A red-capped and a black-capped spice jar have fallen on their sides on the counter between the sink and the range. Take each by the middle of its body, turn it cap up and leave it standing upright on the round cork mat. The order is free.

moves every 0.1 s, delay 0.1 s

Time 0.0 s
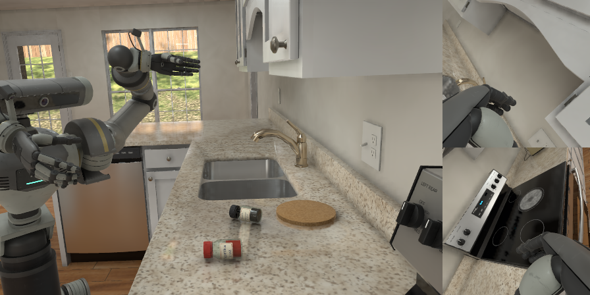C513 R430539414589523538526542413081t513490603i518589604m503590605r489590602l476588586e350558360 L477496521589516457457494410081t513510603i518411604m503410605r489410602l476412586e427528586

hold
L504505499501501502500t500497501i500503501m500504500r500504500l500503501e497501501
L509512499502501504500i500502501m500501500r500505500l500503502e493501503
L516522498504502507500t500487503i500506502m500504501e487500504
L523531496506503510500t500498500i500502500m500502500r500501500l500500501e491501504
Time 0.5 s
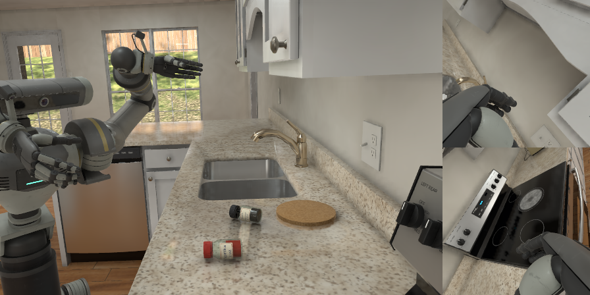C513 R430539414589523538526542413081t513490603i518589604m503590605r489590602l476588586e350558360 L480500520588520456457495410081t513508604i518413605m503412605r490414602l476414587e426528586

L527538495507504511500t500494501i500503501e503505501
L529542493507504512500t500488502i500506501m500504500l500501500e513508499
L528543491507503512500t500503500i500498499m500501500
L527543490507502511500
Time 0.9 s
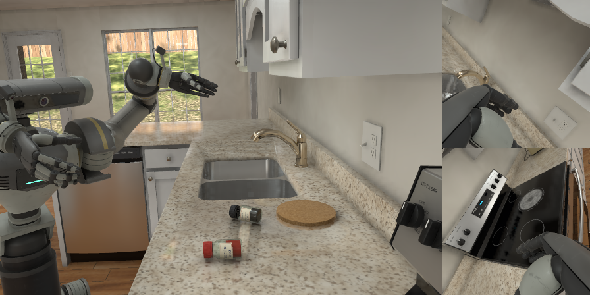C513 R430539414589523538526542413081t513490603i518589604m503590605r489590602l476588586e350558360 L492517518580539455452496412067t513497606i518420607m503416606r490414602l477417589e426530587

L525543489507502510500
L523544488507502510500
L521546488506501509500
L520547487506500508500
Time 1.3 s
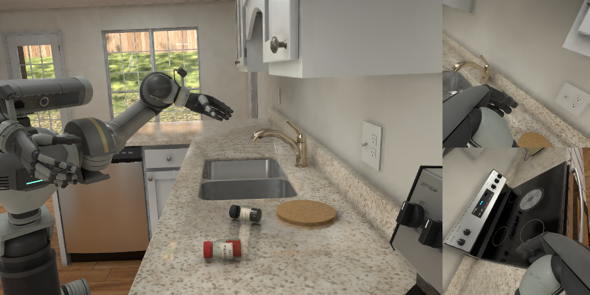C513 R430539414589523538526542413081t513490603i518589604m503590605r489590602l476588586e350558360 L503539512571557458450498413077t513506605i518415605m503416605r490414602l477418589e437531583

L517547485506500508500
L514547485505500507500
L510549486504499506500
L507550486503498505500
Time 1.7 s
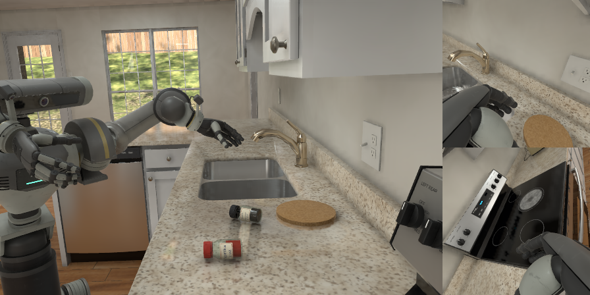C513 R430539414589523538526542413081t513490603i518589604m503590605r489590602l476588586e350558360 L509558507565566462451499413078t513506605i518415605m503416605r490414602l477418589e446533579

L504547486503498504500
L501543487502498503500
L499535490502498502500
L498527493501498501500
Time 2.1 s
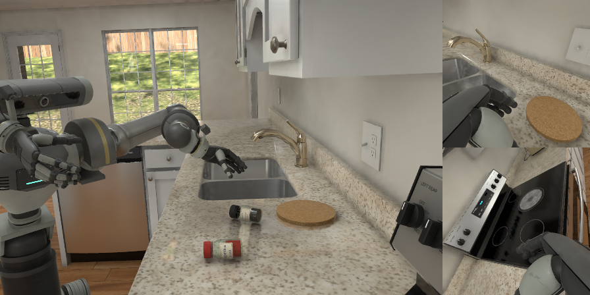C513 R430539414589523538526542413081t513490603i518589604m503590605r489590602l476588586e350558360 L510578501562571467453500412078t513506605i518415605m503416605r490414602l477418589e458542573

L499516496
L499506498
hold
L500500500
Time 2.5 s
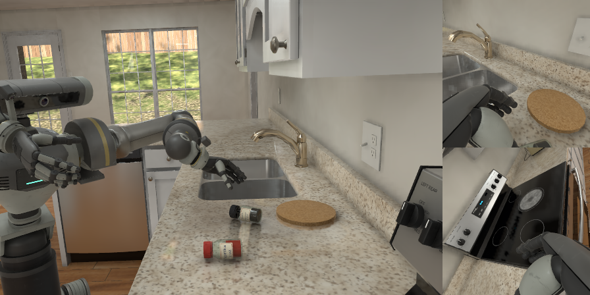C513 R430539414589523538526542413081t513490603i518589604m503590605r489590602l476588586e350558360 L509583500562571468455500411078t513506605i518415605m503416605r490414602l477418589e462548570

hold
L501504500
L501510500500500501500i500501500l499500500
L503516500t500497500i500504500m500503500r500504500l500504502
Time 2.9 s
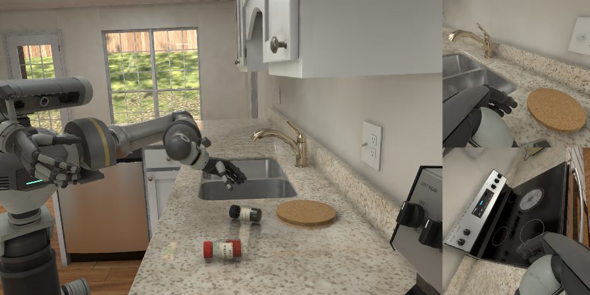C513 R430539414589523538526542413081t513490603i518589604m503590605r489590602l476588586e350558360 L510585500562572468454500411078t513506605i518415605m503416605r490414602l477418589e462548570

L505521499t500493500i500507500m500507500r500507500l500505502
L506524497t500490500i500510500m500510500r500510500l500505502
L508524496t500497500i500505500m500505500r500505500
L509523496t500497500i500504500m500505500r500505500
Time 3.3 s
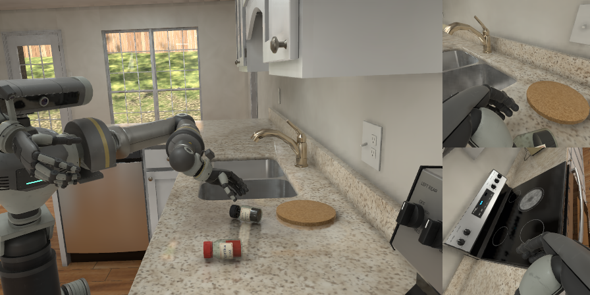C513 R430539414589523538526542413081t513490603i518589604m503590605r489590602l476588586e350558360 L512595499562572468455500411060t513497605i518425605m503424605r490423602l477424591e465553568

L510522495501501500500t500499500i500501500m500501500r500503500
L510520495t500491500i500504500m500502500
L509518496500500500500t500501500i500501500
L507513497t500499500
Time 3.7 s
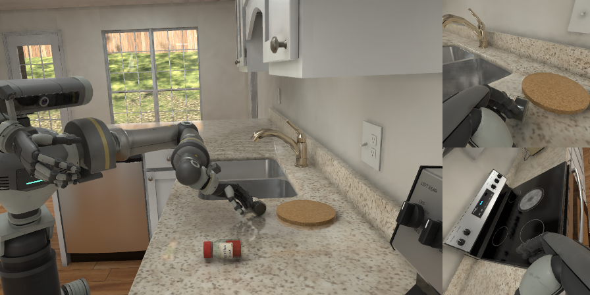C513 R430539414589523538526542413081t513490603i518589604m503590605r489590602l476588586e350558360 L517604497561572468454500411054t513493605i518428605m504426605r490426602l477425592e467560566

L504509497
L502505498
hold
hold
